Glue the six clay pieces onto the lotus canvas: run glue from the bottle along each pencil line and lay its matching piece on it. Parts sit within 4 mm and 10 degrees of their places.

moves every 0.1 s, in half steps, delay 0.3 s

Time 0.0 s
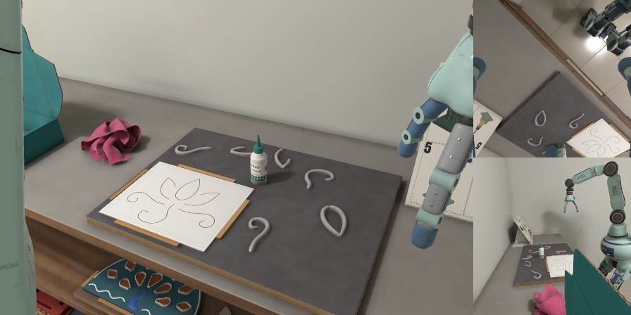C533 R553560331500600500403500523142t500418647i571541647m429541647e476479295

hold
B502502500
B507507500
B513514501
B519521501
B525527501
B529531501
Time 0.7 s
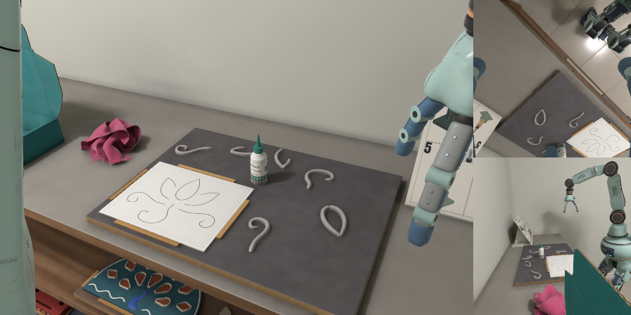C533 R552560333500600501403500523142t500418647i571541647m429541647e475479296

B531533501
B531533502
B530532502
B527529501
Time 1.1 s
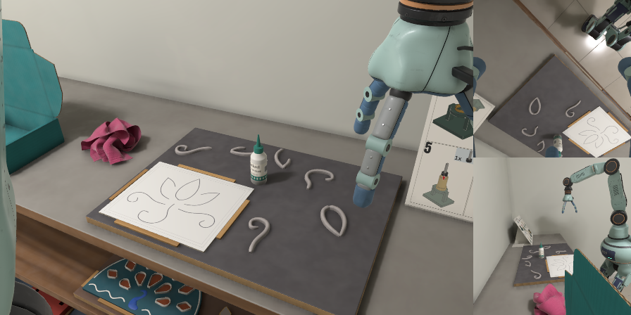C533 R541560349500600501403500523142t500418647i571541647m429541647e464479313

B523524501
B518519501
B512513500
B505506500
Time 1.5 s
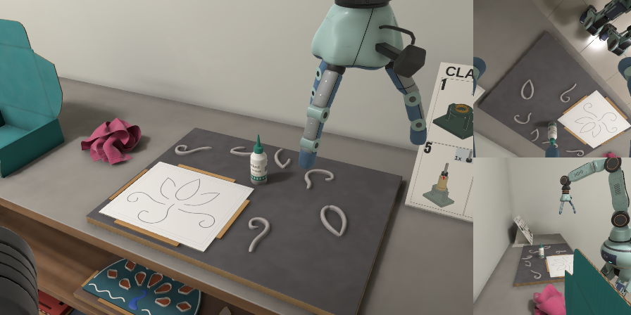C533 R530560365500600500402500522142t500418647i571541647m429541647e454479327

hold
hold
hold
hold
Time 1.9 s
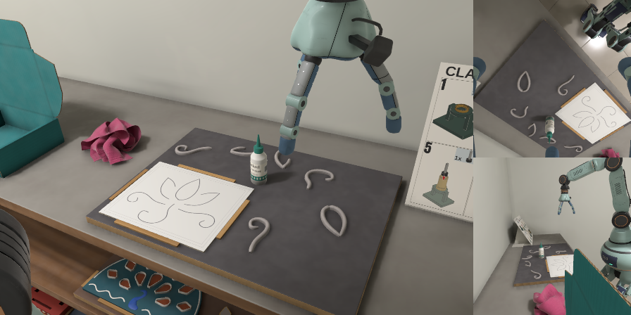C533 R527560368500600500402500522142t500418647i571541647m429541647e451479331

hold
hold
R511508498498502496500t500503500i497498500m503498500
R524516498497502490500t500512500i490494500m510494500
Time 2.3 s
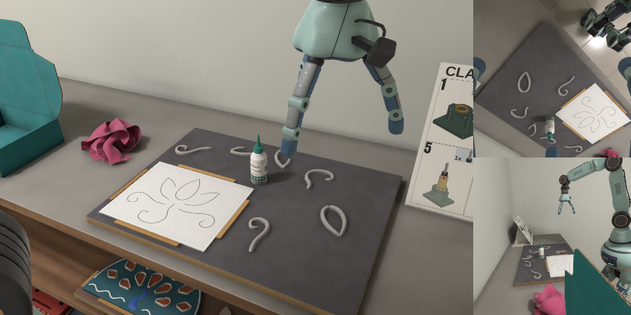C533 R528560368500600500402500522142t500418647i571541647m429541647e451479331

R541526496497504485500i490494500m510494500
R553536493496506479500t500510500i491495500m509495500
R569546495497506475500t500507499i491495499m509495499
R580552498497504468500t500506500i491495500m509495500
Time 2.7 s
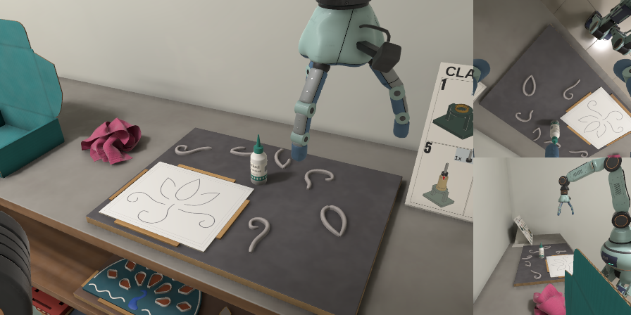C533 R533564368506600498403507524128t500428647i562536647m438536647e453479332

R585556504499502464500t500505500i491495500m510495500
R584554511503498462500t500506500i490494500m510494500
R584556521508496460500t500507500i490494500m510494500
R579558532512492458500t500508500i490494500m510494500
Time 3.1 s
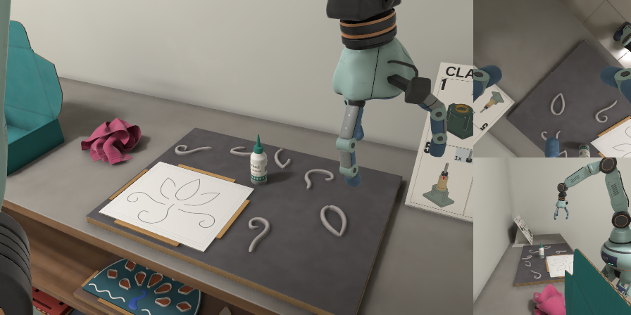C533 R550574367527596496408527527108t500436647i552530647m448530647e460482335

R565558547519484462500t500508500i490494500m510494500
R549556558523480467500t500508500i491495500m505497500
R526542548519484479500t500508500i496498500m504498500
R506526532513488490500t500508500i497498500m503498500
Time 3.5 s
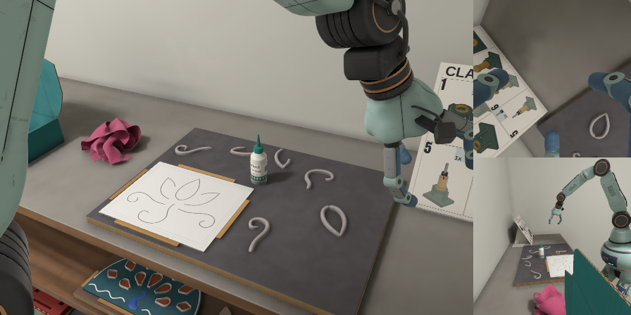C533 R567587374553585506417550525084t500444647i541524647m459523647e468486340

R499516522511492496500t500501499i496498499m504498499
R498514519509492494500t500509499i485492497m515492497
R502512517508494493500t500505500i499500500m501499500
R498514519508492496500
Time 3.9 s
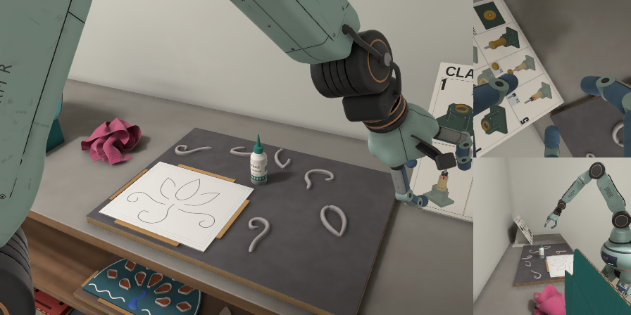C533 R571593382560578520420556523071t500453647i536520647m464521647e473489343

R494518521508492499500t500502500i507504501
R495520524510490500500t500501500
R483530542517482501500t500501500m499501500
R467544563527474501500
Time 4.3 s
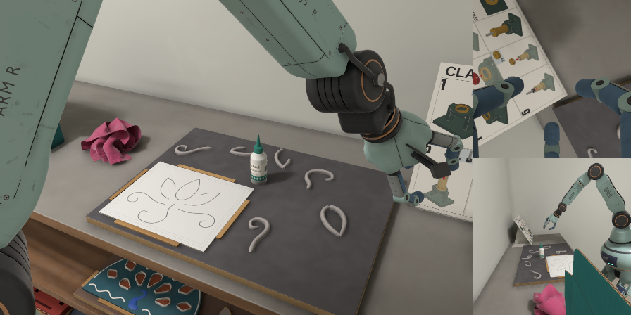C533 R571596386561574527421557522063t500458646i533519646m467519646e474490344

R449550570531472506500
R436546564530470510500
R425542559529470515500
R423536552527472518500
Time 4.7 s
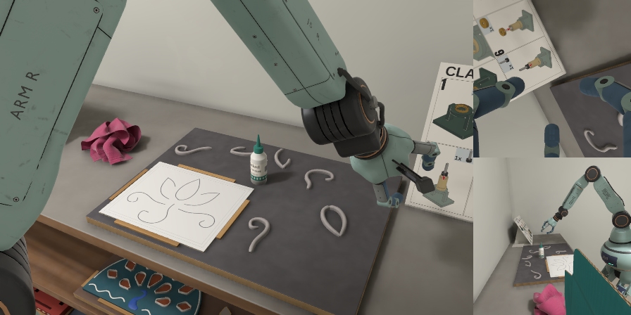C533 R565603397556569546418554519065t500459646i535520646m465520647e478493346

R415534546527472521500
R411530541527472523500
R409524536528474526500
R406520531527474528500
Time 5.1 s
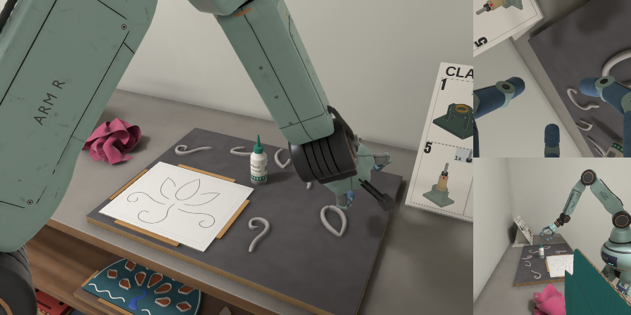C533 R546612412533561572408539509065t500459646i535520646m465520647e485499351

R405516526524476531500
R411512521523478530500
R423512519519482527500
R438510516516486522500
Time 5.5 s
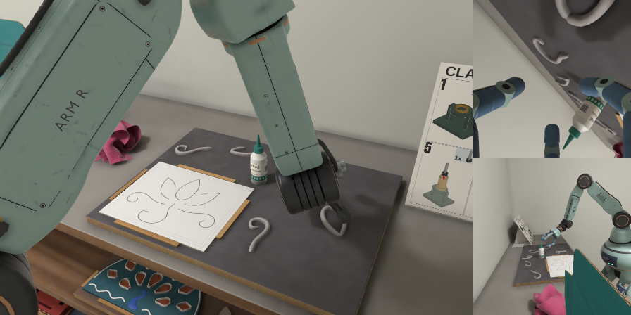C533 R525616419507550587402518497065t500459646i535520646m465520647e489505355

R457508513511490516500
R473510512507492510500
R488506509504496505500
hold
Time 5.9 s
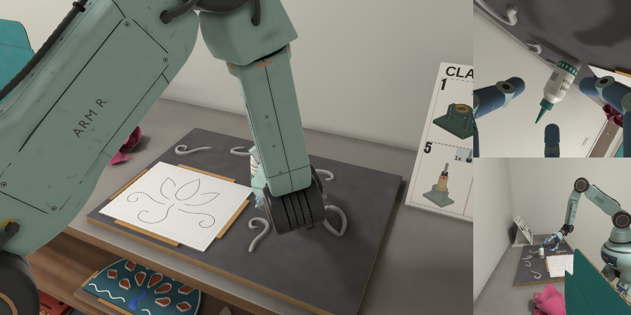C533 R511618422491540591401503489065t500459646i535520646m465520647e492510358

hold
R495502514
R489504527
R487506537
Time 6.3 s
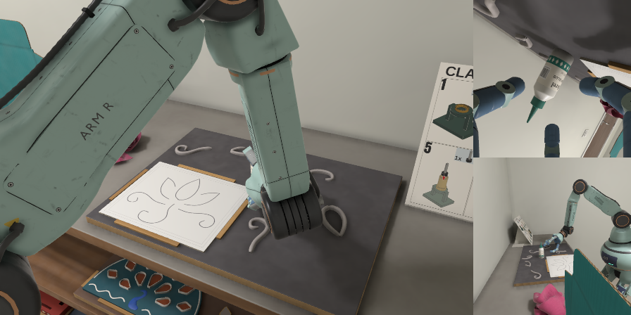C533 R509619424487537592401500486065t500459646i535520646m465520647e493512360

R486508545
R490508546
R494510538
R495510529
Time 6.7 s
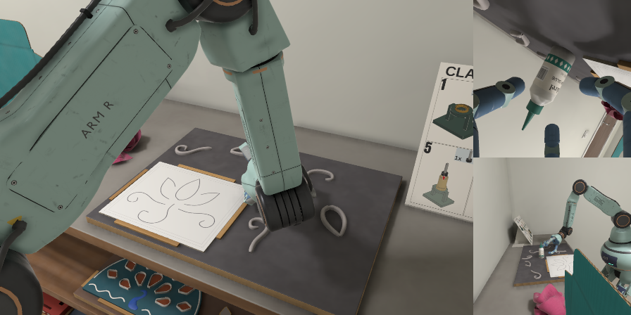C533 R506620430487537592401500486065t500459646i535520646m465520647e492513363

R496506522
R499502512
hold
hold
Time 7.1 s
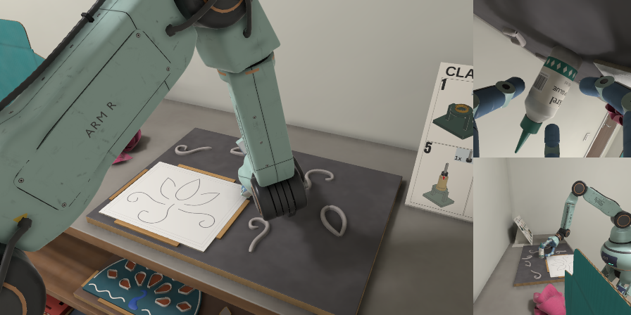C533 R505622439487537592401500486065t500459646i535520646m465520647e489516368

R500500500
hold
Rt500505500i496497500m504498500
hold
Rm504498500
Rt500505500i496498500m504497500
Ri496498500m504497500
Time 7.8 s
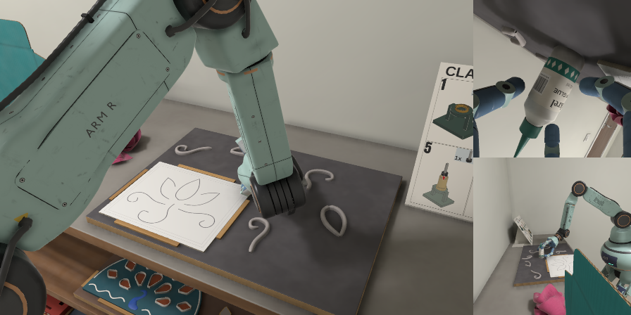C533 R505622439487537592401500486064t500460646i535520646m465520647e489516368

Rt500504500i496498500m504497500
Rt500505500i496498500m504498500
Ri496498500m504498500
Rt500499500i501500500m504498500
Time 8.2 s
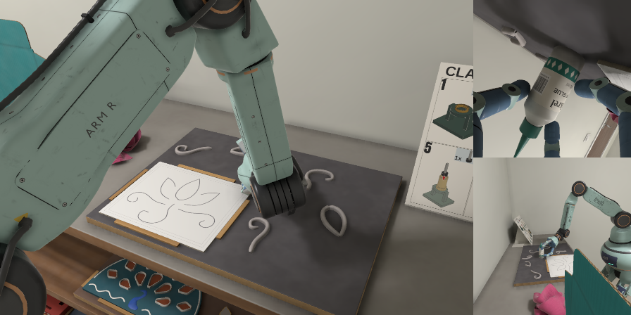C533 R505622439487537592401500486052t500466646i530517646m470517647e489516368

Ri501500500m504498500
Rm504498500
Rm504498500
Rm504498500
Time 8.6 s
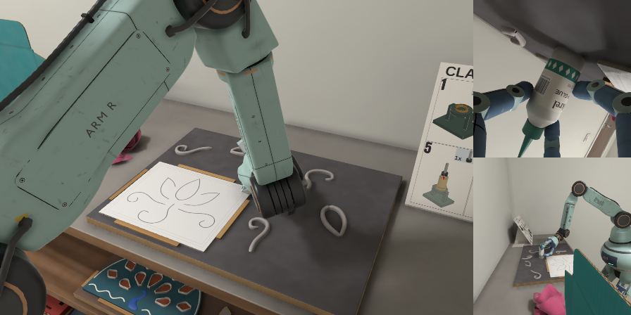C533 R505622439487537592401500486045t500469647i527517647m475514647e489516368

Rm504498500
Rm504497500
Rm502499500
Rt500505498i494496498m505497497
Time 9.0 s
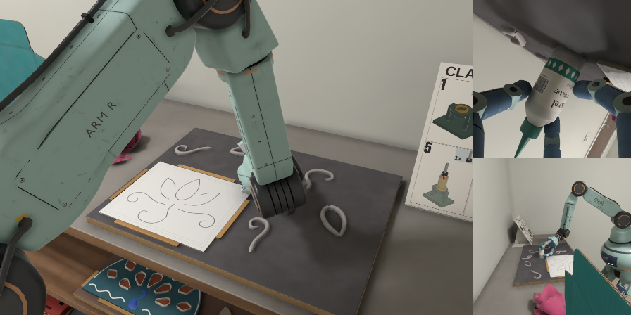C533 R505622439487537592401500486044t500467647i528517647m480512647e489516368

Rt500510497i488493496m510494494
Rt500514496i484491494m514492492
Ri488492495
Ri493493497m512491494
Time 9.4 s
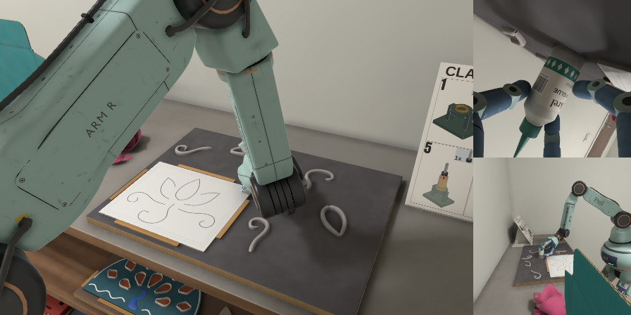C533 R505622439487537592401500486040t500467646i526515646m482511646e489516368

Ri496492498m511490494
Ri497492498
Rm511489494
hold
R500494500
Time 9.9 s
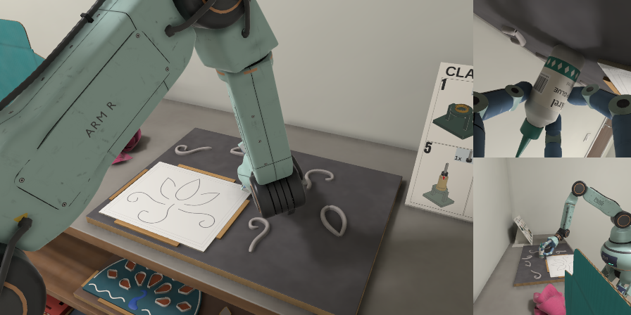C533 R505622439487537592401500486034t500469646i520514644m484511645e489516368

R500482500
R498470499499500504500i496493498m508489495
R494464498500500513500
R485462496498500526500m505488495
R476466495495500539500
R470474493492500550500i496495498m504487495
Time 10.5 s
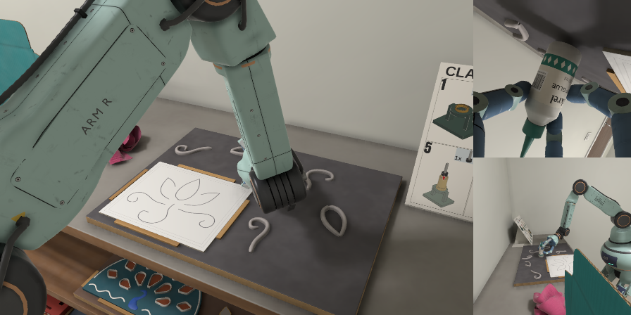C533 R504617439486537592401497486033t500468646i521512645m487511645e487512366

R466482489489500557500
R465486486485498559500
R465490483484498561500
R467496480480498560500t500513495i498495498m504487495
